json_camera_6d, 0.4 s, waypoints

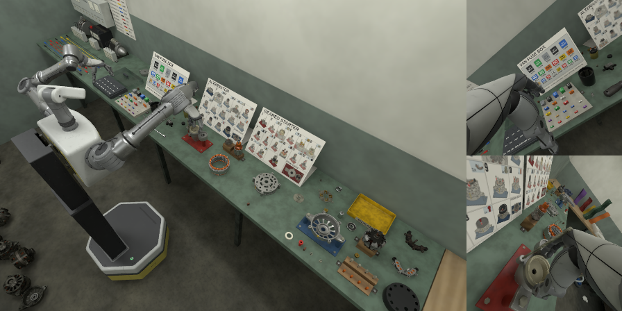R -238 -181 1643, -12 73 67, 73 52 -44, 69, tips 12 8 134, 26 92 135, 7 94 136, -11 44 69. L -827 -493 1667, -1 65 76, -67 56 -49, 104, tips 9 10 133, 25 -112 135, 6 -113 135, -11 -113 131. Base. Camera 1254, 2 -65 -76
{"right": {"position": [-0.238, -0.181, 1.643], "rotation": [0.668, -0.440, 0.600, 0.734, 0.520, -0.437], "gripper": 0.069, "thumb": [0.012, 0.008, 0.134], "index": [0.026, 0.092, 0.135], "middle": [0.007, 0.094, 0.136], "ring": [-0.011, 0.044, 0.069]}, "left": {"position": [-0.827, -0.493, 1.667], "rotation": [0.742, 0.513, -0.431, -0.670, 0.556, -0.491], "gripper": 0.104, "thumb": [0.009, 0.010, 0.133], "index": [0.025, -0.112, 0.135], "middle": [0.006, -0.113, 0.135], "ring": [-0.011, -0.113, 0.131]}, "base": [0.000, 0.000, 0.000]}

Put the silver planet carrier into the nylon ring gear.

{"right": {"position": [-0.237, -0.193, 1.629], "rotation": [0.668, -0.442, 0.598, 0.734, 0.521, -0.435], "gripper": 0.070, "thumb": [0.012, 0.007, 0.134], "index": [0.025, 0.095, 0.136], "middle": [0.007, 0.094, 0.136], "ring": [-0.011, 0.044, 0.069]}, "left": {"position": [-0.827, -0.493, 1.667], "rotation": [0.741, 0.514, -0.431, -0.671, 0.553, -0.494], "gripper": 0.104, "thumb": [0.009, 0.010, 0.133], "index": [0.025, -0.112, 0.135], "middle": [0.006, -0.113, 0.135], "ring": [-0.011, -0.113, 0.131]}, "base": [0.000, -0.001, 0.000]}
